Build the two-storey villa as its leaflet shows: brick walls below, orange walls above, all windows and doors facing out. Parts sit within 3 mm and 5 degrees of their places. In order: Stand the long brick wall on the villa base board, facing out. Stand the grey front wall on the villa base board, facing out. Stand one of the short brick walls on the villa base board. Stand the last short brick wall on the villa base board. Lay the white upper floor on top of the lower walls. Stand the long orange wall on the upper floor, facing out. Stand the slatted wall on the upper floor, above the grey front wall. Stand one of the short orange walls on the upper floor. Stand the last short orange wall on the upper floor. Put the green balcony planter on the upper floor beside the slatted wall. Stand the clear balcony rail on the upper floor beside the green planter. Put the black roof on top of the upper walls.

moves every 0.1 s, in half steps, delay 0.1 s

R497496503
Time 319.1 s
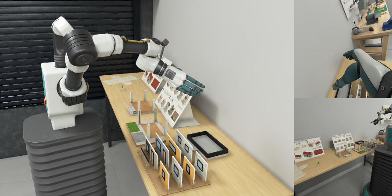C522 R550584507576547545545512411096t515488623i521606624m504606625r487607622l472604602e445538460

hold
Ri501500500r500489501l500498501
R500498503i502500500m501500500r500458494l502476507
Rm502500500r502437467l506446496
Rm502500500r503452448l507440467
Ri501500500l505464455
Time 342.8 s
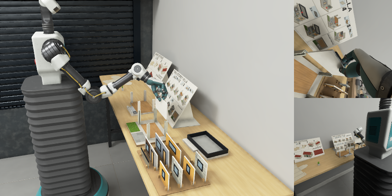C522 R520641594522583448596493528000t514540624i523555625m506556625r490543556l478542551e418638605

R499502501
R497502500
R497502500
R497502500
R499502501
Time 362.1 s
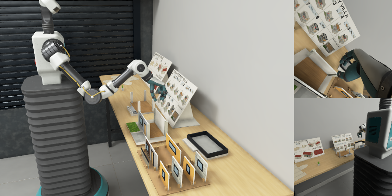C522 R517636589510598480590500544026t515527624i524567625m507568625r490540566l478539560e425630582

R506472500
R501486501503500500500
R497496503
hold
hold
hold
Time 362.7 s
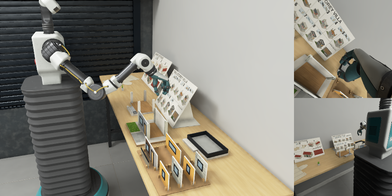C522 R520629589507599488589499545026t515527624i524567625m507568625r490540566l478539560e429624580

hold
B500496499
B501490497
B502483494
B502476492
B502468490
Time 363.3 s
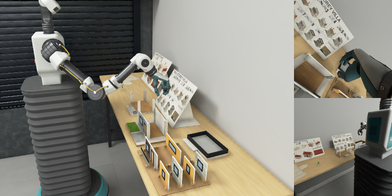C522 R521629585507599487590499544026t515527624i524567625m507568625r490540566l478539560e430624576

B503461488
B504456486
B504452484
B504449483
B504446482
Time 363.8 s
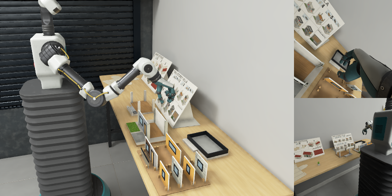C522 R525629558506599487592499540026t515527624i524567625m507568625r490540566l478539560e434624554

B504444482
B504443481
B504442481
B504444482
B504445482
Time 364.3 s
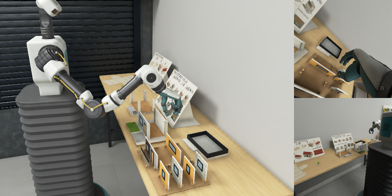C522 R530629520506599487594499534026t515527624i524567625m507568625r490540566l478539560e438624522

B503449483
B503452484
B503457486
B503463488
B503469490
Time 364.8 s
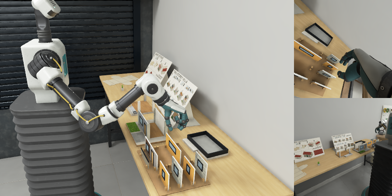C522 R531629485505599487596499528026t515527624i524567625m507568625r490540566l478539560e440624493

B502476492
B502483495
B501490497
hold
hold
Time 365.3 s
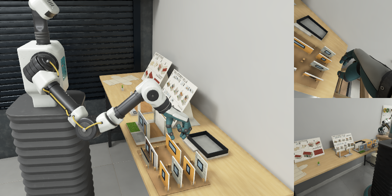C522 R531629470505599487597499526026t515527624i524567625m507568625r490540566l478539560e441624480

hold
hold
hold
R501512501504498502500
R505528509510496504500
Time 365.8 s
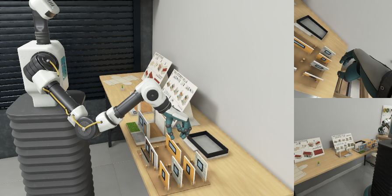C522 R531629470504599487597499526026t515527624i524567625m507568625r490540566l478539560e441624480

R510550516518492507500
R511566520528490509500
R511576520532492511500
R507576519534494509500
R504570518534498506500
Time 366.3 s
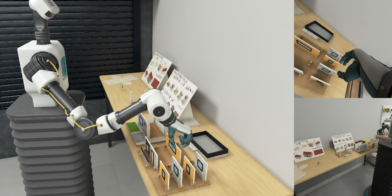C522 R534643474498600505595501531026t515527624i524567625m507568625r490540566l478539560e440624479

R500564517534500506500
R498548513527502505500
R497528508517502503500
R497512506
R497502503503500500500
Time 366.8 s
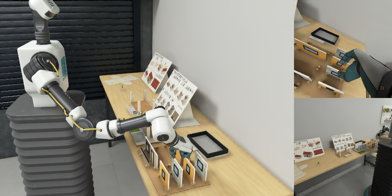C522 R534658478492595529595498532026t515527624i524567625m507568625r490540566l478539560e440624477

hold
hold
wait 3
R496494504
hold
hold
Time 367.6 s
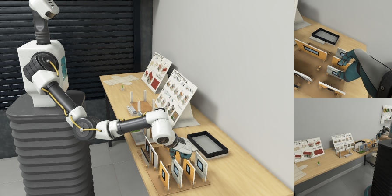C522 R534658478492595530595497532026t515527624i524567625m507568625r490540566l478539560e440624477

hold
R497518503
R497538503
R497544503
R499530501
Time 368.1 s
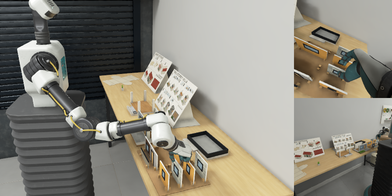C522 R534664479492595531595498532026t515527624i524567625m507568625r490540566l478539560e439625478

R497520503
R497512503t500505500i500496500m500496500
R497506503
Rt500505500i500496500m500496500
R497498503t500504500i500496500m500496500
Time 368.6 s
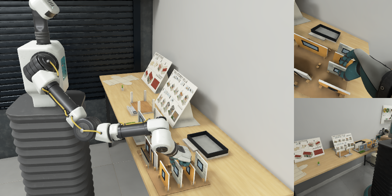C522 R534669479492595531595498532018t515531624i524564625m507564625r490540566l478539560e439625479

R497500503t500504500i500496500m500496500
Rt500504500i500496500m500495500
Rt500504500i500495500m500495500
R499498501t500504500i500495500m500495500
Rt499505500i500495500m500495500
